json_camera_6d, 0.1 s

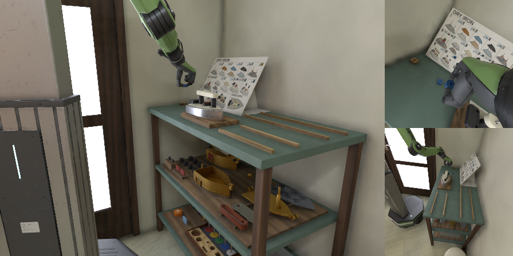R -34 -199 1230, -5 91 40, 76 -22 61, 11, tips 18 29 107, 18 64 108, 6 45 63, -10 43 56. Base. Camera 1050, -1 -97 -26
{"arm": {"position": [-0.034, -0.199, 1.230], "rotation": [-0.642, -0.340, 0.687, 0.765, -0.222, 0.605], "gripper": 0.011, "thumb": [0.018, 0.029, 0.107], "index": [0.018, 0.064, 0.108], "middle": [0.006, 0.045, 0.063], "ring": [-0.010, 0.043, 0.056]}, "base": [0.000, 0.000, 0.000]}

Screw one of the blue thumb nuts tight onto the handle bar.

{"arm": {"position": [-0.029, -0.200, 1.216], "rotation": [-0.644, -0.343, 0.684, 0.764, -0.235, 0.601], "gripper": 0.000, "thumb": [0.018, 0.033, 0.105], "index": [0.019, 0.058, 0.106], "middle": [0.006, 0.045, 0.064], "ring": [-0.010, 0.043, 0.056]}, "base": [0.000, 0.000, 0.000]}
